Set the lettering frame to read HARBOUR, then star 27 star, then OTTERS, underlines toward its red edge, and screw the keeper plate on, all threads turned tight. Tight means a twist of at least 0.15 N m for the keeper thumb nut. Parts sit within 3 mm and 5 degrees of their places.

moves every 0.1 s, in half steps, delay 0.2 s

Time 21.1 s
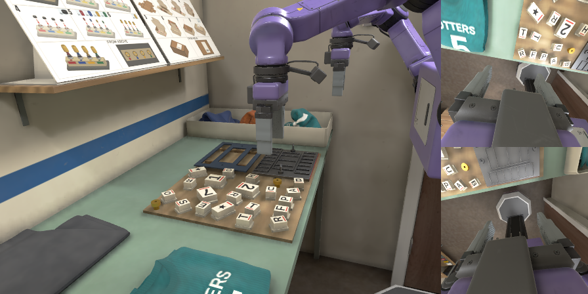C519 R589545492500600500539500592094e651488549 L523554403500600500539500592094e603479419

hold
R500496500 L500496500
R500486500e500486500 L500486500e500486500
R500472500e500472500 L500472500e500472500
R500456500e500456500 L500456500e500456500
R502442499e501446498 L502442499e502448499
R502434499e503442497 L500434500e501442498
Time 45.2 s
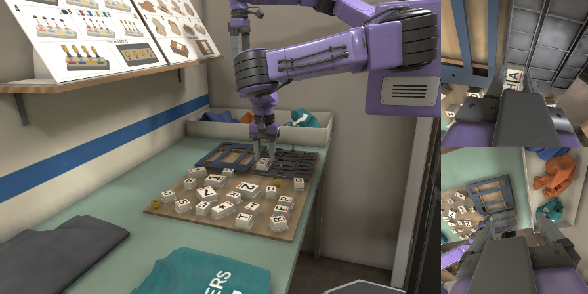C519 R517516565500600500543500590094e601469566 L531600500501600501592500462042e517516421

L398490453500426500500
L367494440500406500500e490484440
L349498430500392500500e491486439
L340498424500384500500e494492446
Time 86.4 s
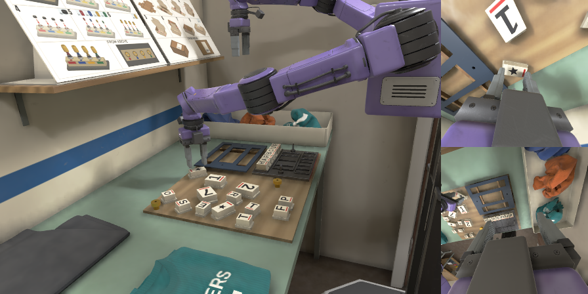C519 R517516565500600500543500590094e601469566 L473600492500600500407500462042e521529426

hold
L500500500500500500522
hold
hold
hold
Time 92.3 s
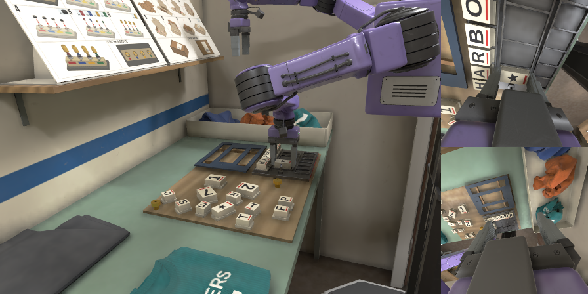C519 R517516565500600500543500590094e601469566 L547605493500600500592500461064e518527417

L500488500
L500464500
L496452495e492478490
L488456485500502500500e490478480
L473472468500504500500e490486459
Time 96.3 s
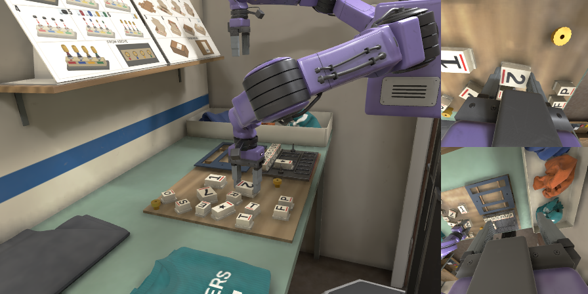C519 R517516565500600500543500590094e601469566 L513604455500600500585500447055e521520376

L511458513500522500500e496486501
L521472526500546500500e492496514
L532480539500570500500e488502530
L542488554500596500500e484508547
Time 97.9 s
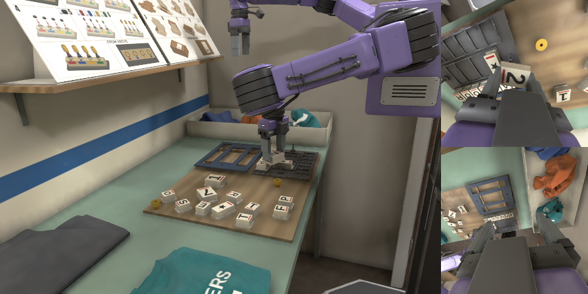C519 R517516565500600500543500590094e601469566 L540594489500600500411500455055e518527411

L551504560500610500500e521522565
L536510544500582500500e519520549
L525512531502558499500e515518533
L515510518502532499500e511514517
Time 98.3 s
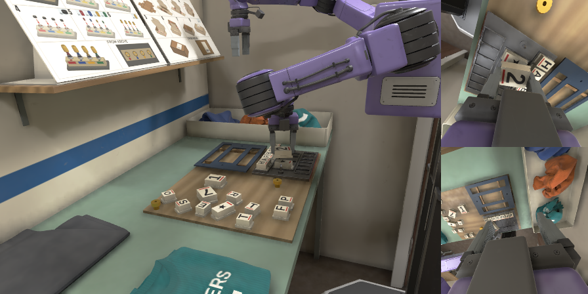C519 R517516565500600500543500590094e601469566 L548595500500600500402500520055e521530422

L507506508
hold
L500500500500502500500
L500500500
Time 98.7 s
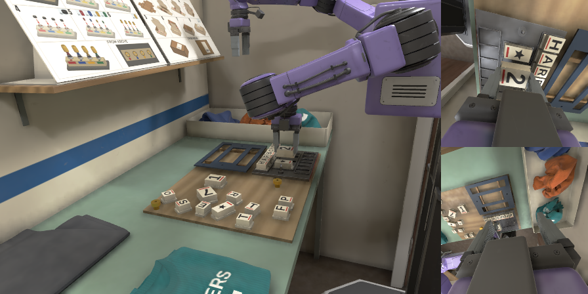C519 R517516565500600500543500590094e601469566 L551596503500600500408500538055e522532424

hold
L500502500
L500516500
L500532500
L502540499
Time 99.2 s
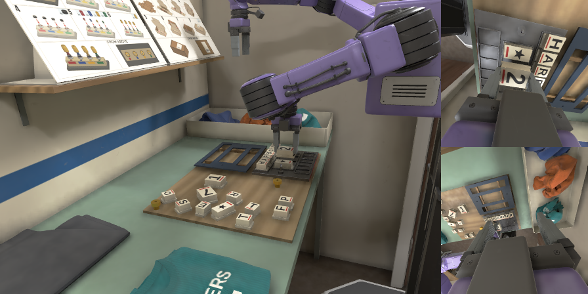C519 R517516565500600500543500590094e601469566 L551597503500600500408500539055e522532424

L502538499
L500530500
L500524500e506516500
Le506514498
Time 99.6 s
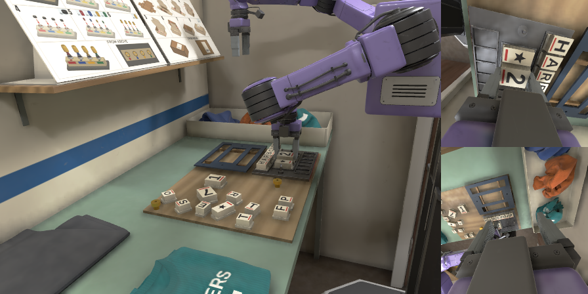C519 R517516565500600500543500590094e601469566 L551603503500600500408500539055e523535424

hold
hold
hold
hold
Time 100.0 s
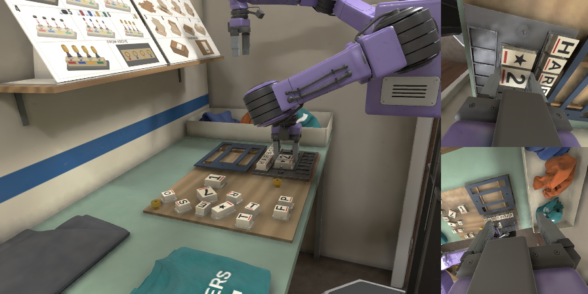C519 R517516565500600500543500590094e601469566 L551604503500600500408500539055e524536424

L499502498500500500510
L499502498500500500509
hold
hold
L502486499
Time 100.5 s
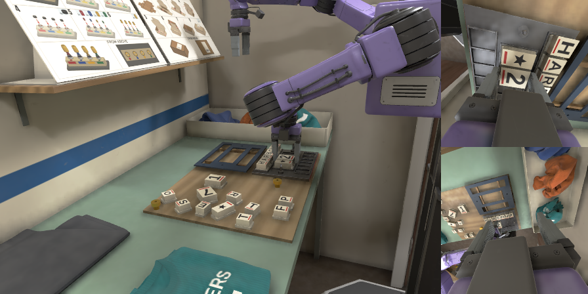C519 R517516565500600500543500590094e601469566 L551605503500600500408500539064e524536424

L502464499
L494452496500494500500
L485458489500484500500
L464472473500464500500e483482466
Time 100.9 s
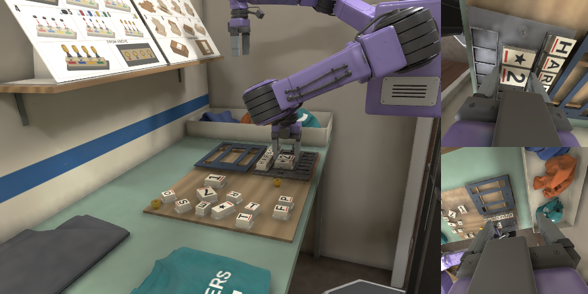C519 R517516565500600500543500590094e601469566 L551601503500600501408500538064e523534424

L439482453500440500500e480484441
L409490430500410500500e478482414
L384494410499384498500e478474393
L366498397499366498500e484470380
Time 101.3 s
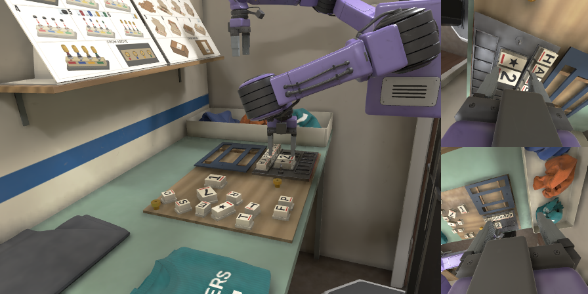C519 R517516565500600500543500590094e601469566 L543597497500600501401500511064e520531416

L359498389500358500500e492470379
L355500386498354501500e500470384
L355500385498352501500e506472395
L353498385498352501500e511470406
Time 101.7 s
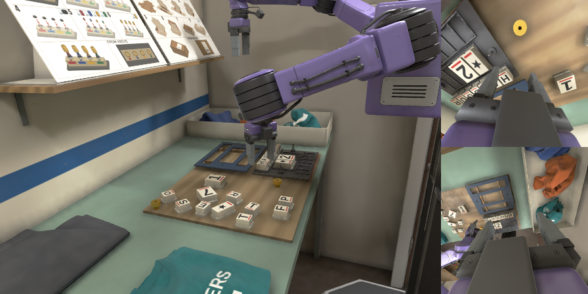C519 R517516565500600500543500590094e601469566 L521597480500600501420501440064e518526397

L353498385500352500500e513472418
L359502391500360500500e513478435
L374508401500374500500e513486450
L398514419498398501500
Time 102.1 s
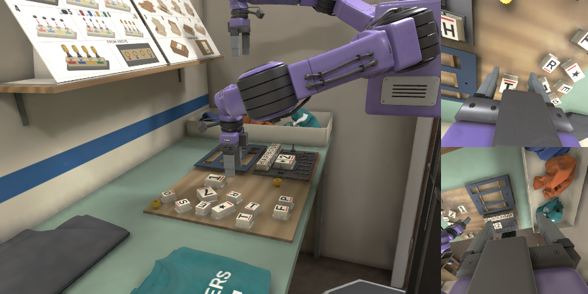C519 R517516565500600500543500590094e601469566 L498597462500600501488501401064e519522383

L426520441498426501500
L453520462498452501500
hold
hold
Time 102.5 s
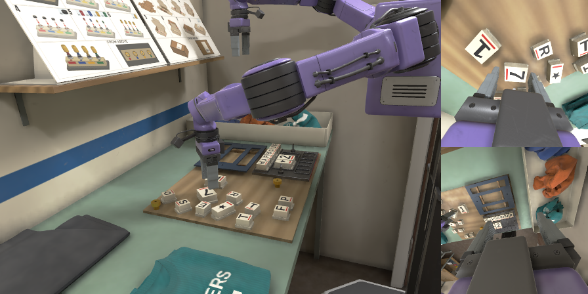C519 R517516565500600500543500590094e601469566 L484599451500600500535500406064e521521379

hold
hold
hold
L500518500
L500536500
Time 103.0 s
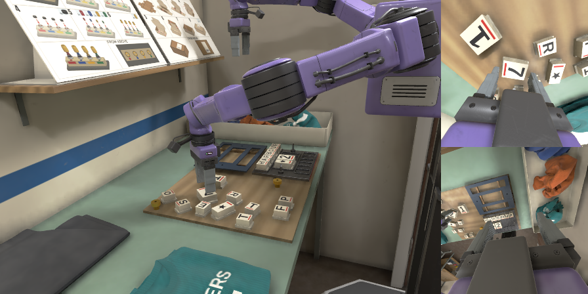C519 R517516565500600500543500590094e601469566 L483600450500600500540500408064e521521379

L502544499
L500538500
L500524500
hold
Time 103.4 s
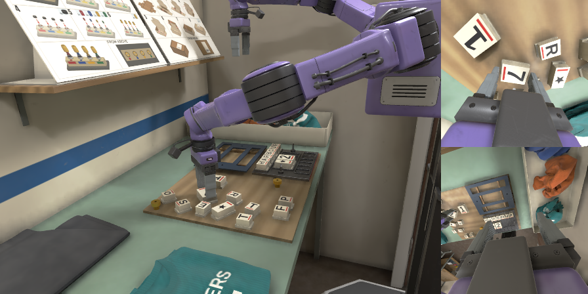C519 R517516565500600500543500590094e601469566 L483606450500600500539500408064e521523381

hold
hold
hold
L500500500500500500482
hold
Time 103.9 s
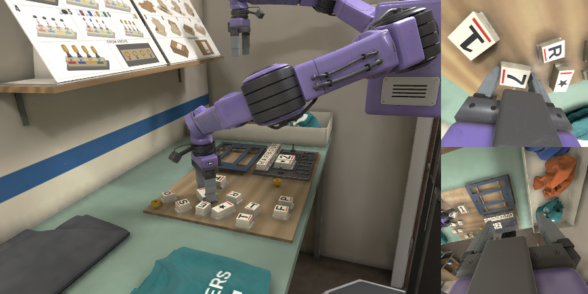C519 R517516565500600500543500590094e601469566 L483607450500600500539500408064e521524381

hold
hold
L500488500
L500470500e501492491
L500450500e501486487
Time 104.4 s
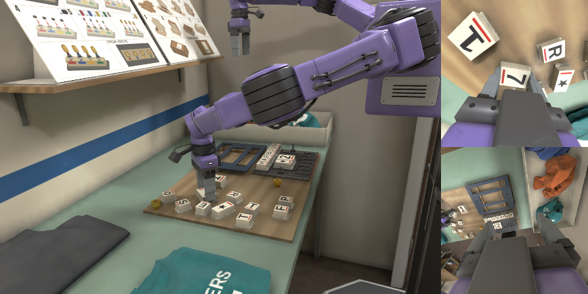C519 R517516565500600500543500590094e601469566 L483607450500600500539500408055e520523381

L500438500
L506440504500504500500
L516450513500514500500
L534466528500530500500
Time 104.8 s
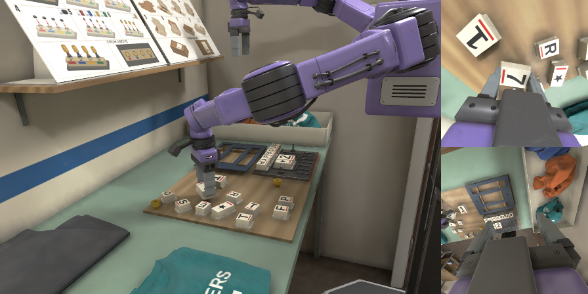C519 R517516565500600500543500590094e601469566 L483600450500600500539500408055e521521379

L555476549500552500500
L581486572500576500500e491508531
L604490593500600500500e488518547
L623496607499614498500e486522563
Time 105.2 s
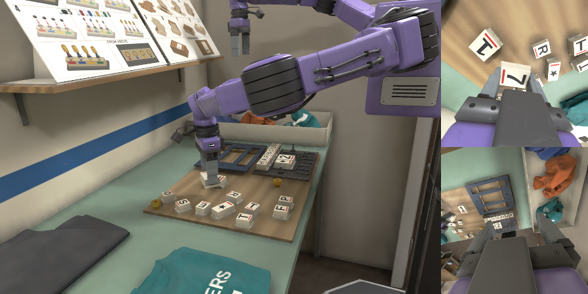C519 R517516565500600500543500590094e601469566 L488595455499600500522500402055e520519381

L632498614499622498500e485524579
L637500616499624498500e487524593
L637500616502626499500e492526602
L635498617502626499500e498526612
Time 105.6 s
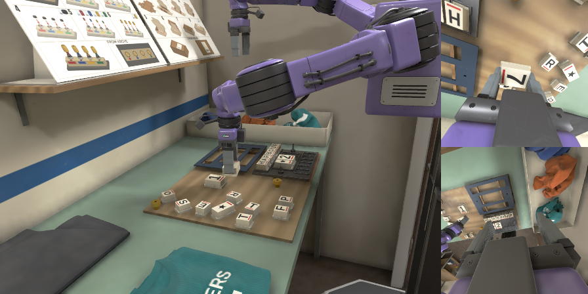C519 R517516565500600500543500590094e601469566 L507594472500600499461499408055e517523392

L635498617502626499500e507528617
L635498617502626499500e517528626
L637500616502626499500e527528631
L630500610502620499500e536526627
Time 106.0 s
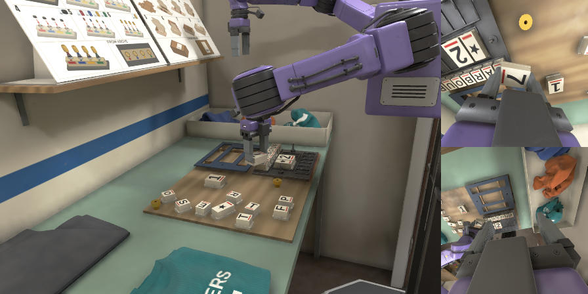C519 R517516565500600500543500590094e601469566 L528594490500600500411500454055e518527411

L617502598502608499500e542526615
L595506579502586499500e540522594
L567512558502562499500e534520566
L542512537502540499500
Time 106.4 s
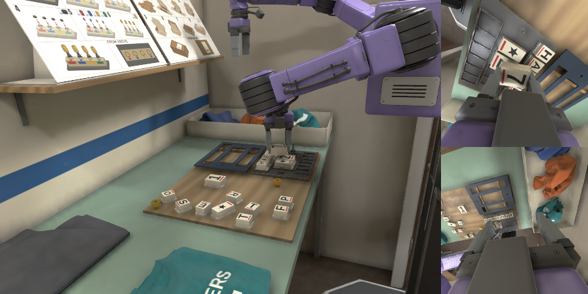C519 R517516565500600500543500590094e601469566 L548594507500600499401500517055e524531430

hold
hold
hold
hold
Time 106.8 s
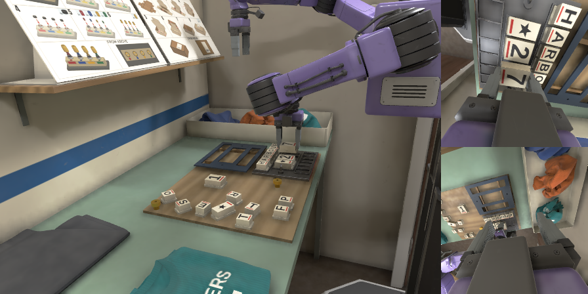C519 R517516565500600500543500590094e601469566 L555596514500600500408500538055e527533435

hold
L500516500
L500532500
L500540500
L500538500501500502500e510522498
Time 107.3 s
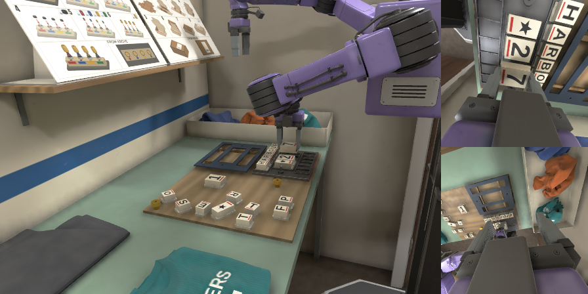C519 R517516565500600500543500590094e601469566 L556597514501600500408501539055e527534435

L500532500
L500524500
L500514500
hold
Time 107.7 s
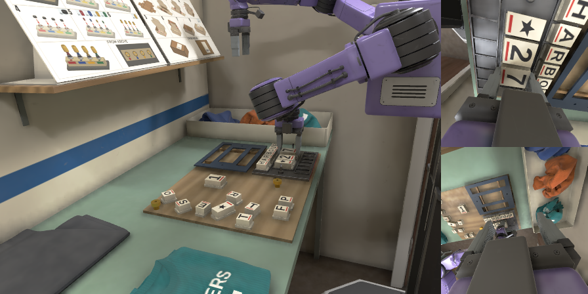C519 R517516565500600500543500590094e601469566 L555603514500600500408500539055e528537435

hold
hold
L500502500500500500510
L500502500500500500509
hold
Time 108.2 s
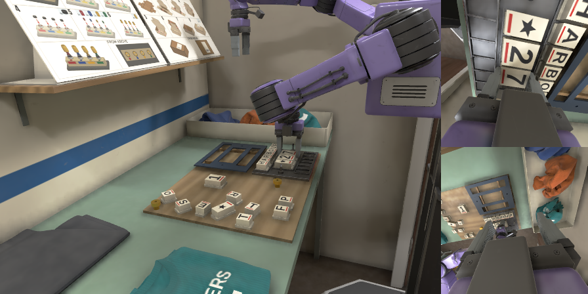C519 R517516565500600500543500590094e601469566 L555604514500600500408500539055e529537435

hold
L502486499
L502464499
L496452495500498500500e487478494
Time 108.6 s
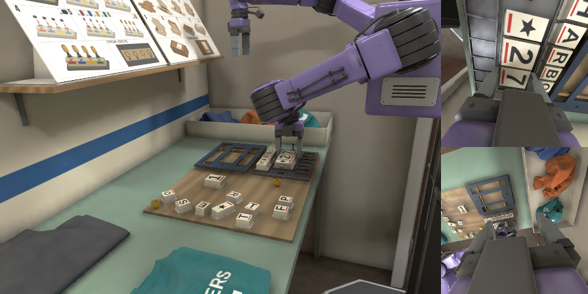C519 R517516565500600500543500590094e601469566 L555605514500600500408500539064e529537435

L490458485500496500500
L476470466500488500500
L458484441500480500500e468486439
L440490416499470498500e463488409
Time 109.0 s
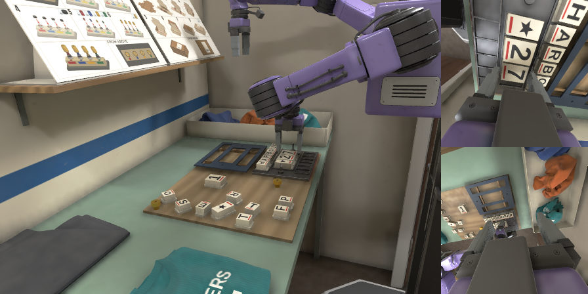C519 R517516565500600500543500590094e601469566 L555598513500600501407500538064e526534433

L421494391499462498500e461488382
L411498374499456498500e466486363
L405500365498452501500e475482353
L404500361498450501500e487478349
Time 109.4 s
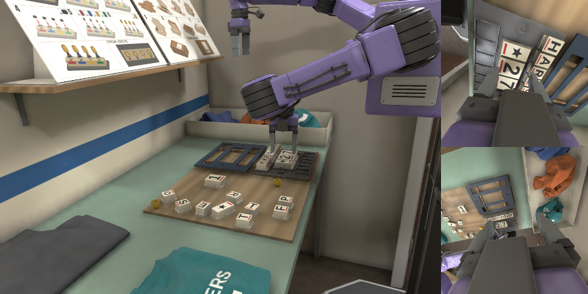C519 R517516565500600500543500590094e601469566 L545597500500600501402500522064e520532416

L403500360498450501500e500476350
L403500360498450501500e511472352
L403500360497450499500e523470358
L403500360497450499500e532468366
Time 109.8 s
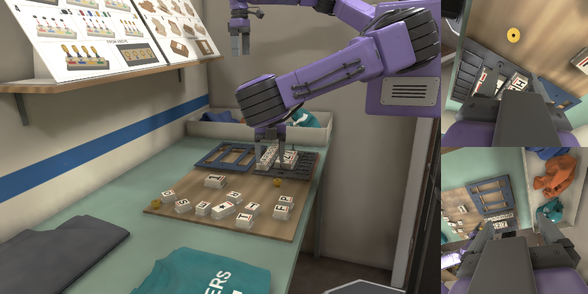C519 R517516565500600500543500590094e601469566 L530597478500600501400500495064e519528392

L403500360498450501500e540468375
L403500360498452501500e544466387
L403500360498452501500e548468398
L408502366500454500500
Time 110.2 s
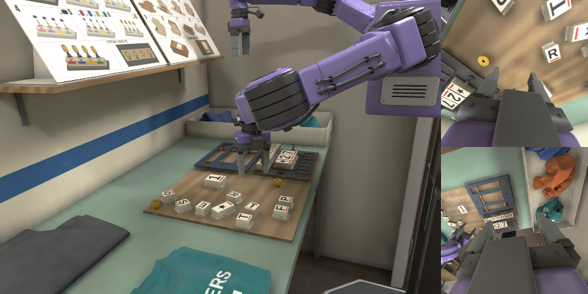C519 R517516565500600500543500590094e601469566 L514597456500600500405500468064e524523372

L417506380500458500500
L433514404500466500500
L452520431498474501500
L468522457498484501500
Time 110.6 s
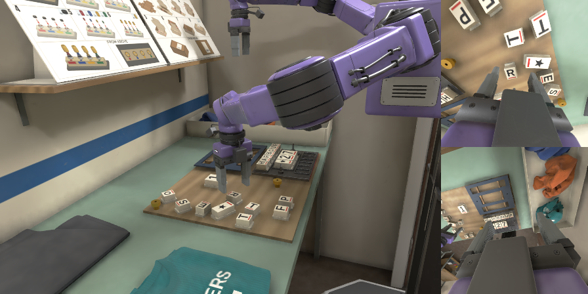C519 R517516565500600500543500590094e601469566 L500597435500600501416500446064e531519360

L482516477
hold
hold
hold
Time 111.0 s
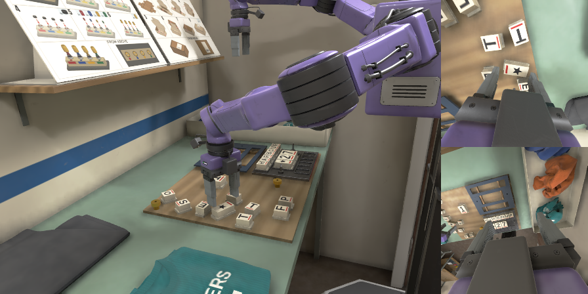C519 R517516565500600500543500590094e601469566 L495600428500600500421500439064e533518358

hold
L500518500
L500534500
L502542499
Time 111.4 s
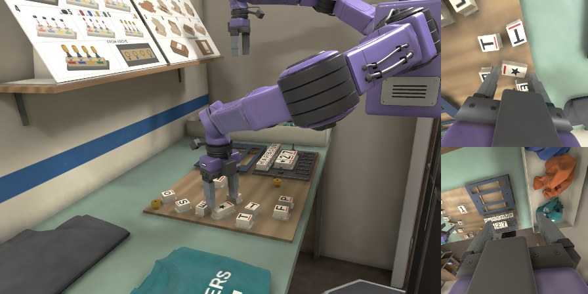C519 R517516565500600500543500590094e601469566 L495601428500600500421500439064e532519358

L502536499
L502524499
hold
hold
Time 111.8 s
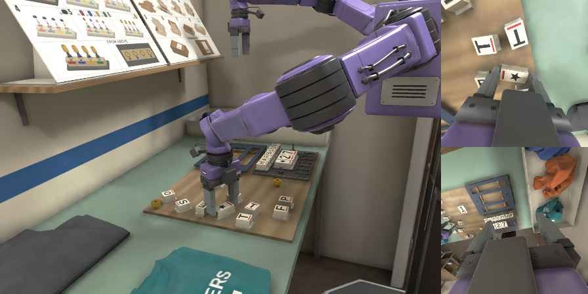C519 R517516565500600500543500590094e601469566 L495607428500600500421500439064e532520360

hold
hold
L500500500500500500482
hold
hold
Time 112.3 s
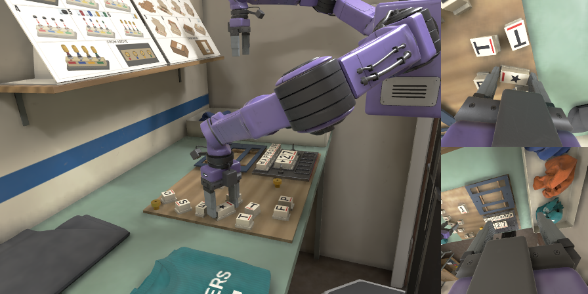C519 R517516565500600500543500590094e601469566 L495607428500600500421500439061e532521360

hold
L500488500
L500470500
L500452500
L501440502e508486486
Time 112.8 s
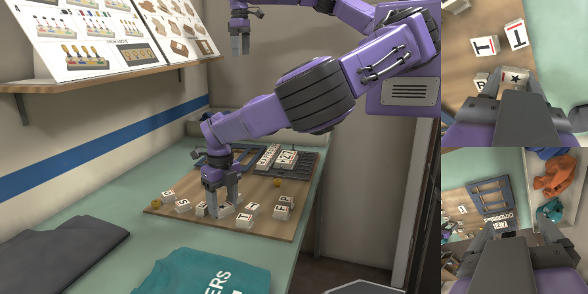C519 R517516565500600500543500590094e601469566 L495607428500600500421500439055e532520359

L505440507
L511450517500504500500
L525464537500512500500
L544478564500520500500
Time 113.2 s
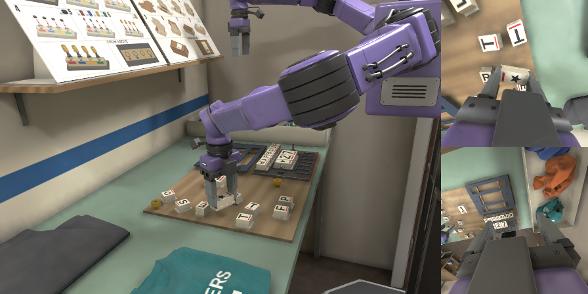C519 R517516565500600500543500590094e601469566 L495598428500600500421500439055e533518358

L564486593500530500500
L583492620500538500500e456526570
L594496639499546498500e450534592
L602498647500548500500e449538612
